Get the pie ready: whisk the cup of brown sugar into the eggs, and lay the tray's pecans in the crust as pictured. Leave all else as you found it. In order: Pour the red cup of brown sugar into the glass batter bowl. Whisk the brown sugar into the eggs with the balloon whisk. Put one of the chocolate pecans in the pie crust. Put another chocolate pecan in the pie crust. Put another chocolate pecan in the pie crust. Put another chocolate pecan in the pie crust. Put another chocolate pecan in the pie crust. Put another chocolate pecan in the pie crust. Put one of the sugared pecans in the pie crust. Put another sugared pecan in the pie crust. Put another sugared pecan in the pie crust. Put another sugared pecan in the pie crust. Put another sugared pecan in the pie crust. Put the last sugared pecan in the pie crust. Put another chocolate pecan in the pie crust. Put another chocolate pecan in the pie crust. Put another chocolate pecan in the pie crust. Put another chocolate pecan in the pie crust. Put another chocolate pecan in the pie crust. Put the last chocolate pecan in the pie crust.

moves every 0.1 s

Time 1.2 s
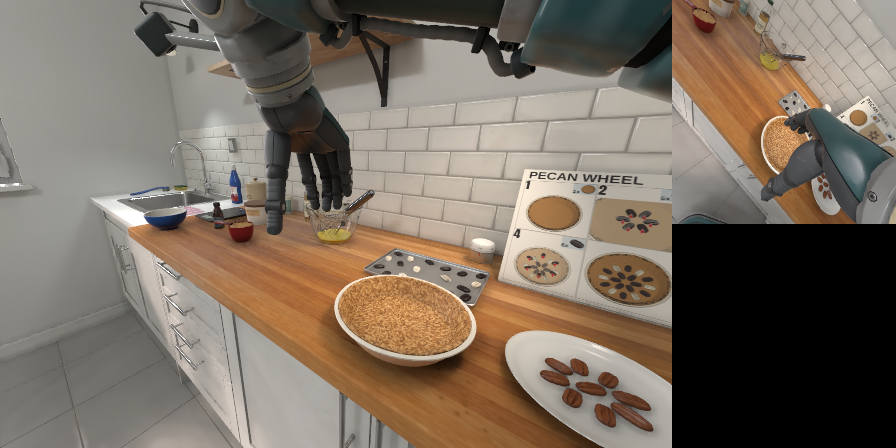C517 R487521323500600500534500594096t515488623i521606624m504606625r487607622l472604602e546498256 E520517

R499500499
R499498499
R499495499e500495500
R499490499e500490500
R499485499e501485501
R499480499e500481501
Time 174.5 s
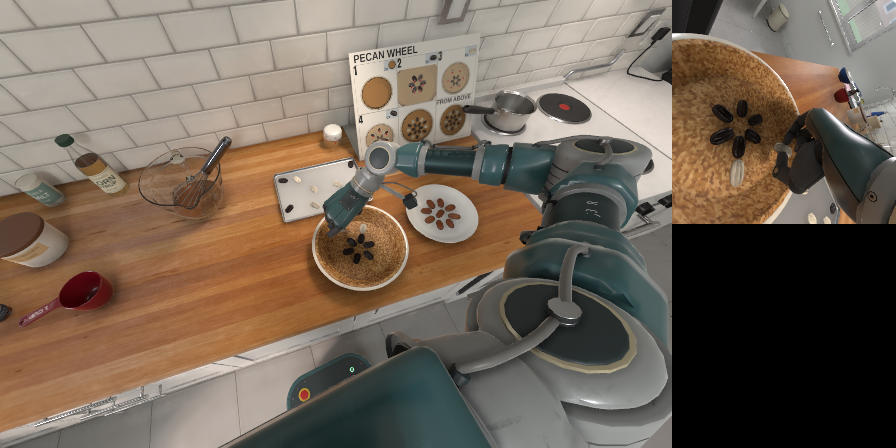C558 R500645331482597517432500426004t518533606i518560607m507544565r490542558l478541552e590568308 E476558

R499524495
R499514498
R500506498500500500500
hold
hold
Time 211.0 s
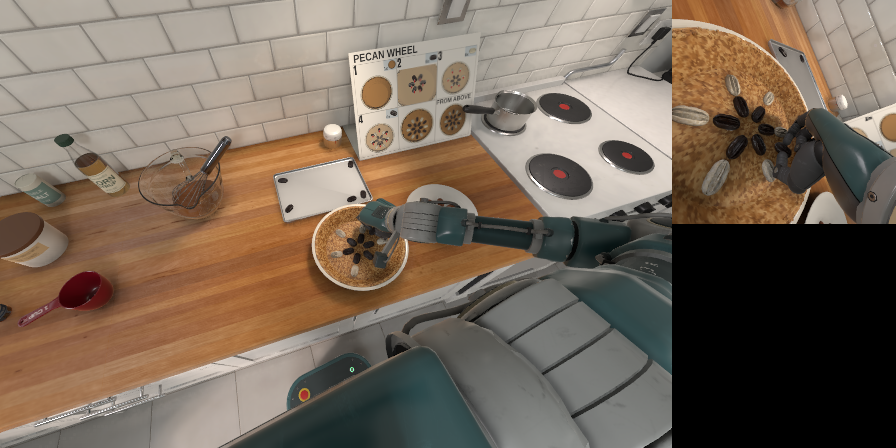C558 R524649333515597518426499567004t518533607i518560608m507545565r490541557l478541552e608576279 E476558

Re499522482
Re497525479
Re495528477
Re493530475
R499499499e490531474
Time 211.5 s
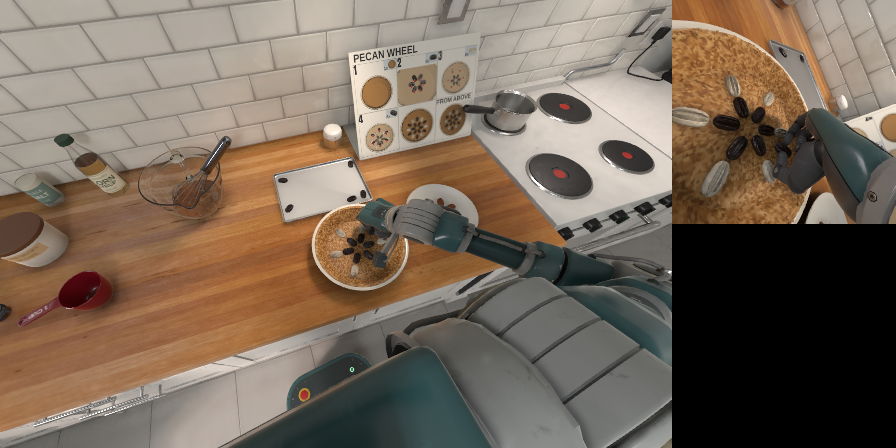C558 R524649333515597518426499567004t518533607i518560608m507545565r490541557l478541552e606590269 E476558

R498499500e486532474
R498500500501500500500e483533473
Re480533473
Re477532474
R499499499e474531475
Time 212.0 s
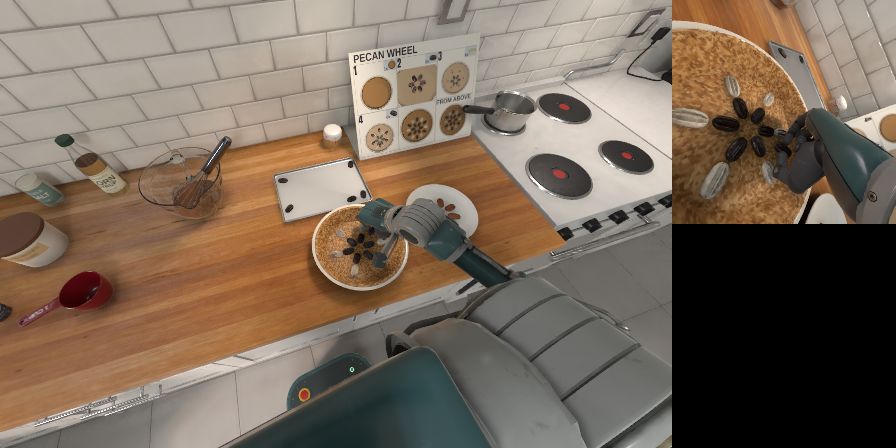C558 R524649333515597518426499567004t518533607i518560608m507545565r490541557l478541552e596607255 E476558

Rt500502499i501498499e478524481
R499500499t500499500i500499500
Ri500501500
Rt500498500i499502500
R499500498t500497500i499503500
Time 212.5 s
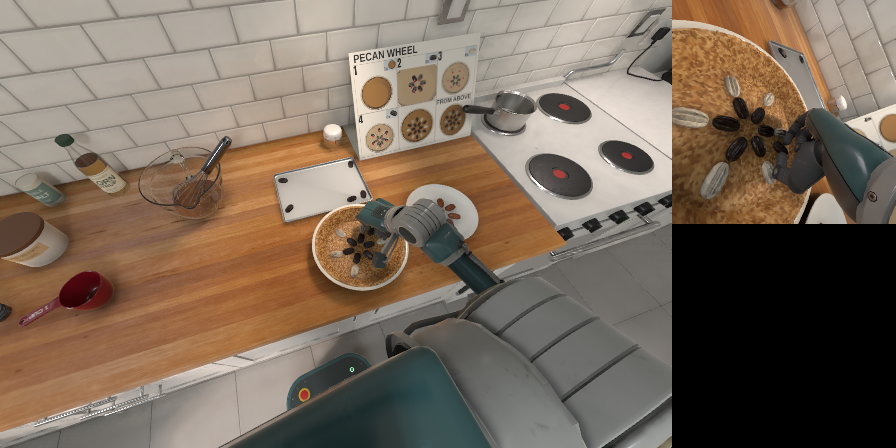C558 R524649333515597518426499567006t518531607i518561608m507545565r490541557l478541552e591614250 E476558

R499499498t500496500i500505500m500499504r500499502l500498502
R499495499i500504500m500499506r500497503l500499504
R500487499t500499500m500499507r500499506l500499503
R498476500501498500500m500500505
R496466502502494501500r500500503l500500502e509490515
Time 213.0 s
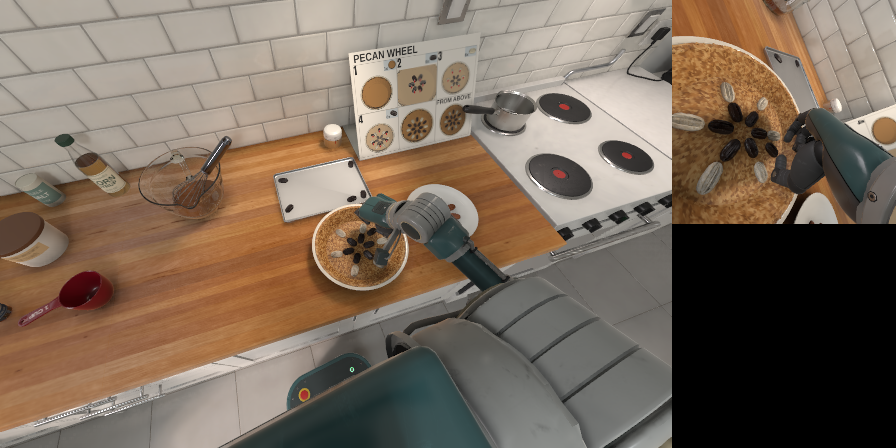C558 R523643333515597520425498566011t518528607i518565608m507544573r490540563l478540556e592612252 E476558

R492466508504487504500r500500502e512486517
R486477513507477507500m500500501r500500502
R482489517509471510500l501499503
R481497519509468511500e517474524
R481500520508468512500e510479528
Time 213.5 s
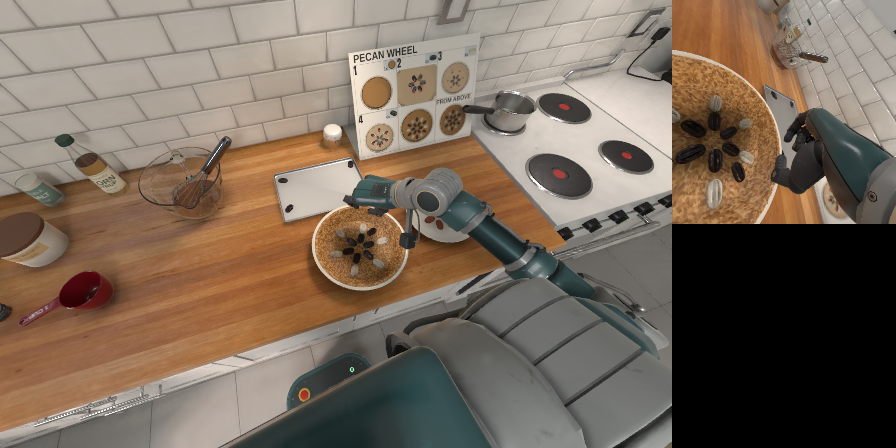C558 R515634342489594533405480525011t518528607i518565608m507544574r490540566l479539559e599602263 E476558

R482500522508468513500e495496528
R482499523507468514500e479513528
R482498522505467514500e467522533
R482500520503468514500e462520538
R483505517502471513500
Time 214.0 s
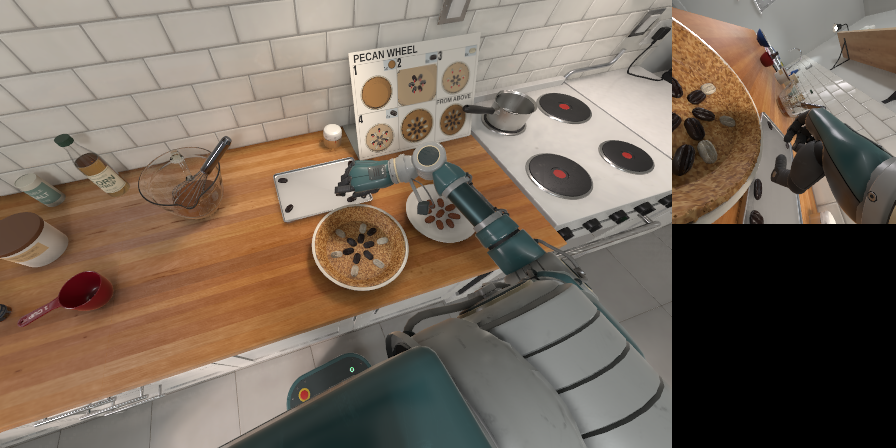C558 R504634352450584523415457470011t518528607i518565608m507544574r490540566l479539560e589607279 E476558

R488512513502478510500
R494518507501487506500
R499517502
R500509499500499500500
hold
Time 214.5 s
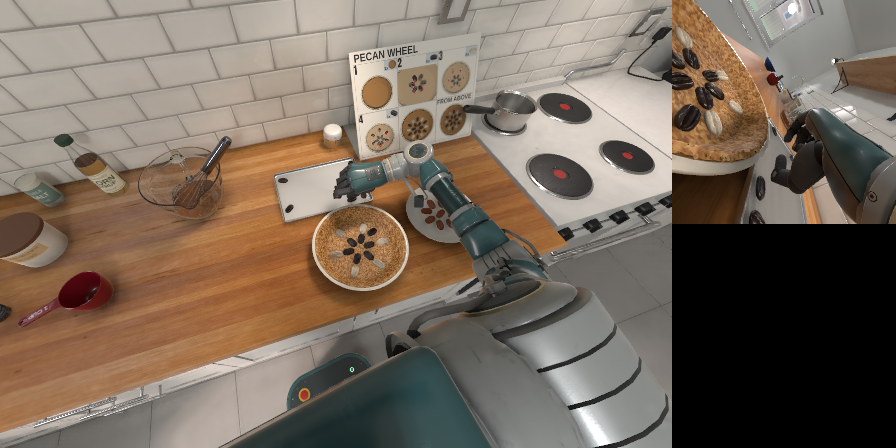C558 R502641355440579515425451455011t518528607i518565608m507544574r490540566l479539560e578611287 E476558

R500500499
hold
R499504498500500500500
R498512496500499501500
R497517495
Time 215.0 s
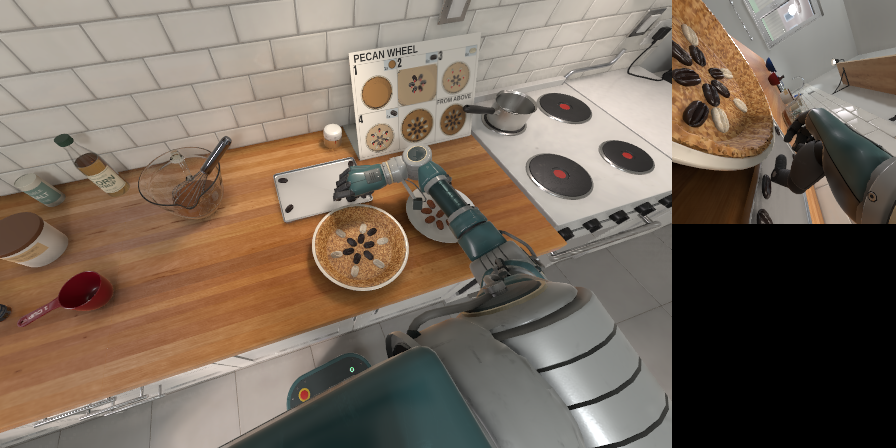C558 R501644354440579514425451455011t518528607i518565608m507544574r490540566l479539560e577611287 E476558

R498516496
R499511499
R499505501500500500500
R497500504
R496499506
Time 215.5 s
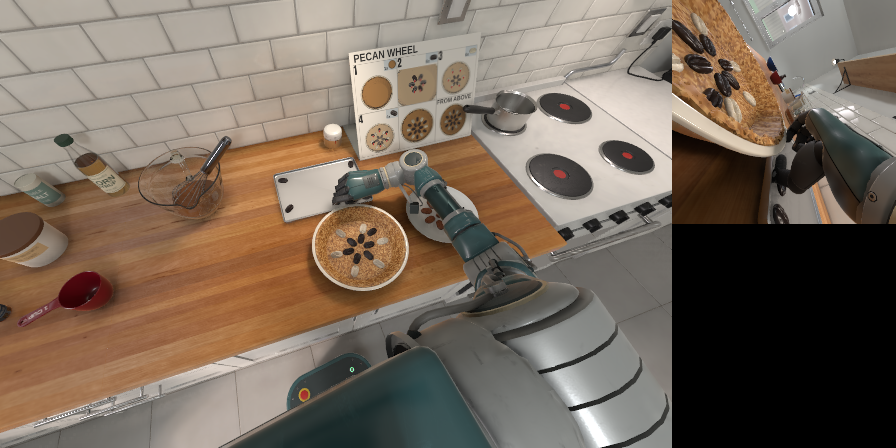C558 R500648355440578514426451455011t518528607i518565608m507544574r490540566l479539560e574613287 E476558

R495498508
R495499510
R495499510
R496499508
R497495505
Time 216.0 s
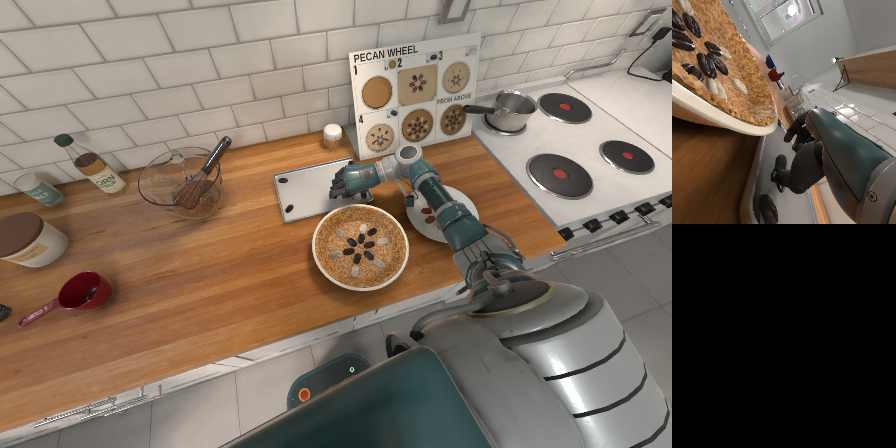C558 R498648360440579513426451455011t518528607i518565608m507544574r490540566l479539560e570612292 E476558

R498488502500501500500
R500482501499505498500
R503480501498512495500
R506484502496520493500e525493486
R508492504494526491500
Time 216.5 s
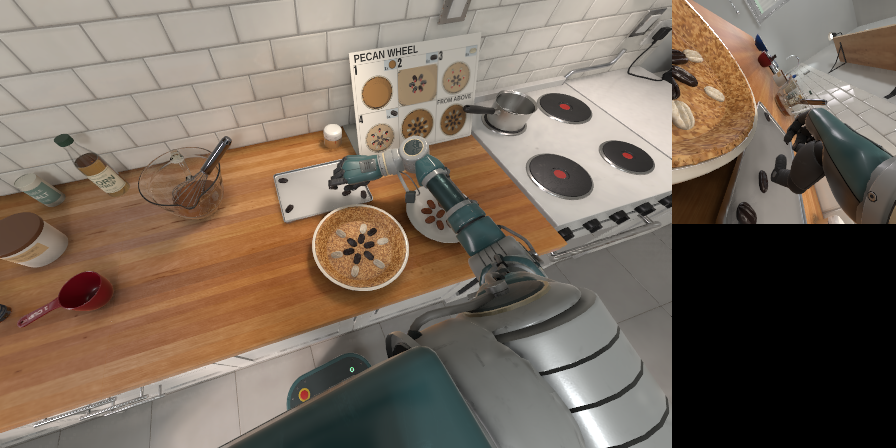C558 R500640362450584521415455474011t518528607i518565608m507544574r490540566l479539560e576610289 E476558

R509497505493530490500
R508499506492531490500
R508499506491532490500
R508499506490532491500
R508499506489532493500e506495499
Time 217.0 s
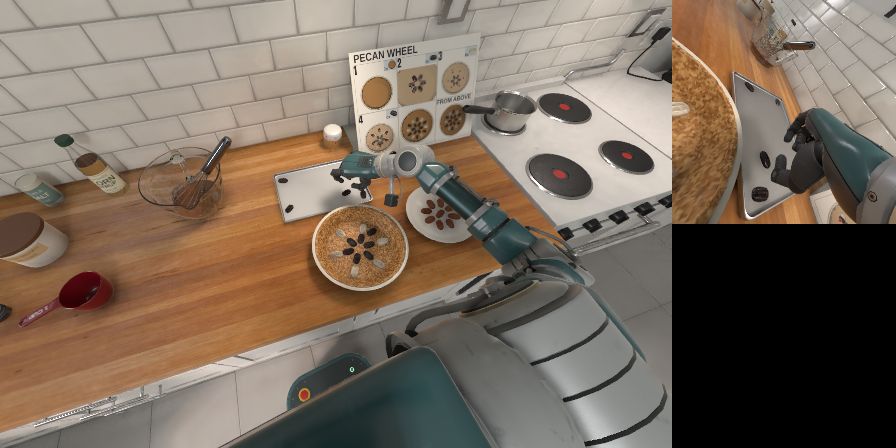C558 R506641366477594527408471525011t518528607i518565608m507544574r490540566l479539560e588604284 E476558

R508499506488531494500e496504500
R508499506487532495500e489510502
R509499507487532495500e485512504
R509500507487530496500
R508501506488527497500
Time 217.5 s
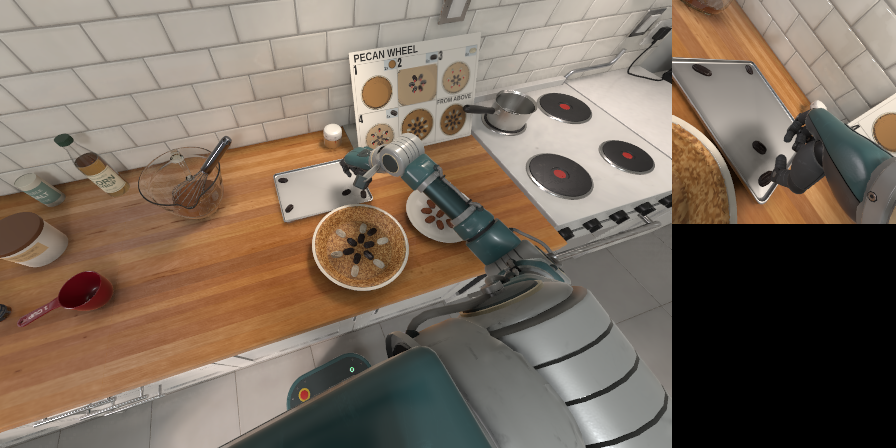C558 R512641370498600509438491578011t518528607i518565608m507544574r490540566l479539560e583608286 E476558

R507505504490522498500
R505511502493516499500
R503511500496509499500
R500506499
R499501499499501500500
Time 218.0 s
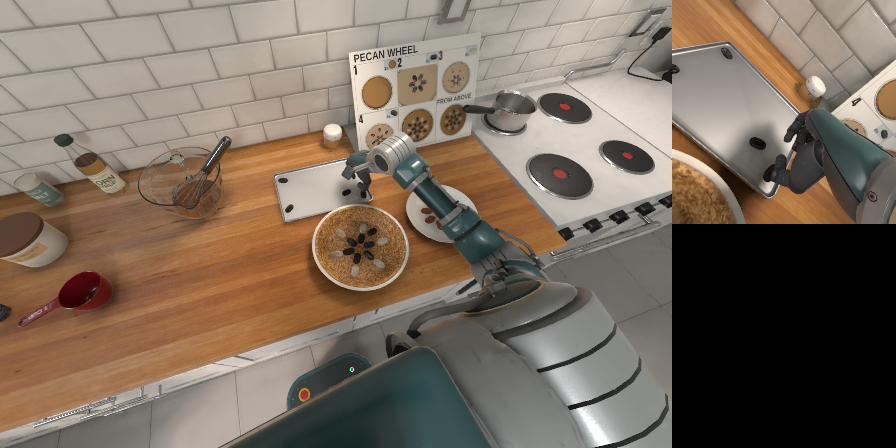C558 R514645371500600500454500589011t518528607i518565608m507544574r490540566l479539560e577611287 E476558

hold
R500500498500500500500
R496502497500497500500
R489506493500494500500
R483510491500491500500
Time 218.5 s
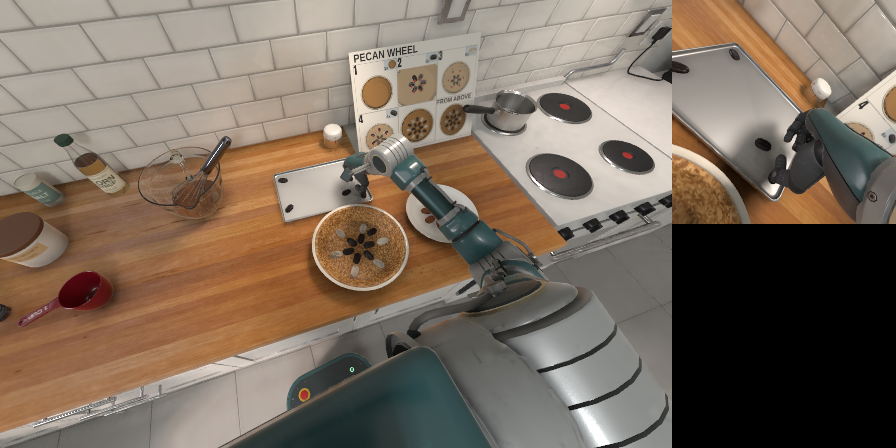C558 R511647369500600499450501587011t518528607i518565608m507544574r490540566l479539560e577612287 E476558

R481514490500490500500
R485516493500492500500
R492515495
R498510498
R500505498
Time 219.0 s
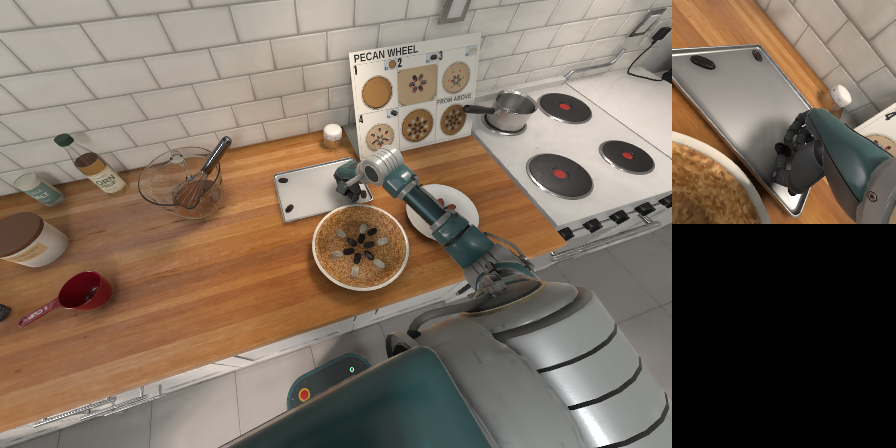C558 R506653368500600499442500582011t518528607i518565607m507544574r490540566l479539560e575613286 E476558

hold
Rt499500500i499501500
hold
Rt500505500i500496501
hold
